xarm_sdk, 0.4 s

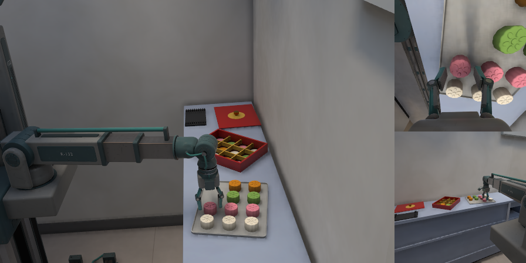R 697 -146 41, 0 0 -100, 100 7 0, 58. Base. Camera 671 -1398 938, 0 90 -44, 100 -3 -6
arm.set_servo_cartesian([697.2, -146.4, 40.7, 179.8, 0.1, 93.8])
arm.set_gripper_position(518)
base.move(0.0, 0.0, 0.0)

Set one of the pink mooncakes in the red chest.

arm.set_servo_cartesian([697.1, -146.4, 40.3, 179.8, 0.1, 93.8])
arm.set_gripper_position(366)
base.move(0.0, -0.3, 0.0)
